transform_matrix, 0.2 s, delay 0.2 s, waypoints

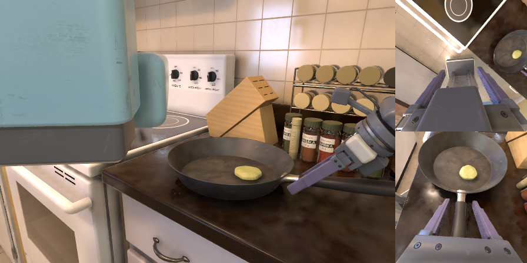R 446 -513 953, 49 46 -74, 68 -73 0, 56. L 608 -47 1252, 0 0 -100, 0 -100 0, 80. Camera 32 -274 1176, 96 -9 -28, -10 -100 0
right matrix: 0.544 0.678 0.494 0.446 0.501 -0.735 0.457 -0.513 0.674 -0.001 -0.739 0.953; gripper: 0.056
left matrix: 1.000 0.000 0.000 0.608 0.000 -1.000 0.000 -0.047 0.000 0.000 -1.000 1.252; gripper: 0.080

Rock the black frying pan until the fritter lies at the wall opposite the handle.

right matrix: 0.538 0.684 0.493 0.446 0.508 -0.730 0.459 -0.512 0.673 0.003 -0.740 0.951; gripper: 0.000
left matrix: 1.000 0.000 0.000 0.607 0.000 -1.000 0.000 -0.047 0.000 0.000 -1.000 1.252
